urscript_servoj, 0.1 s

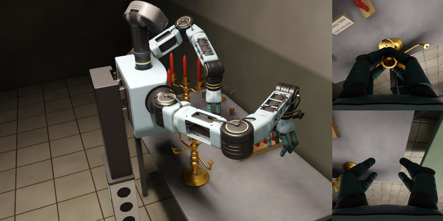R joints 92 68 -89 104 92 -93 118, 464 -323 1060, 0 0 -100, 15 -99 0, 50, tips 19 -33 131, 19 33 131, -19 33 131, -19 -33 131. L joints 116 12 -106 113 110 -72 161, 330 -30 1063, 0 0 -100, -39 -92 0, 0, tips 20 3 130, 19 -4 130, -19 -5 130, -19 9 130. Torso joints 772. Base. Camera -184 -1199 1828, 22 84 -50, 95 -29 -7
servoj([1.6080, 1.1805, -1.5492, 1.8139, 1.6004, -1.6219, 2.0554]) # right
rq_move(140) # right
set_thumb([0.019, -0.033, 0.131]) # right
set_index([0.019, 0.033, 0.131]) # right
set_middle([-0.019, 0.033, 0.131]) # right
set_ring([-0.019, -0.033, 0.131]) # right
servoj([2.0185, 0.2026, -1.8526, 1.9638, 1.9189, -1.2482, 2.8156]) # left
rq_move(255) # left
set_thumb([0.020, 0.003, 0.130]) # left
set_index([0.019, -0.004, 0.130]) # left
set_middle([-0.019, -0.005, 0.130]) # left
set_ring([-0.019, 0.009, 0.130]) # left
set_torso([0.772])
set_base([0.000, 0.000, 0.0000])

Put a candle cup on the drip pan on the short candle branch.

set_index([0.019, 0.034, 0.131]) # right
servoj([1.9874, 0.2072, -1.9088, 1.9818, 1.8714, -1.1915, 2.9140]) # left
set_thumb([0.018, -0.006, 0.125]) # left
set_index([0.019, 0.012, 0.121]) # left
set_middle([-0.019, 0.012, 0.121]) # left
set_ring([-0.019, -0.008, 0.121]) # left
set_base([0.000, 0.000, -0.0001])
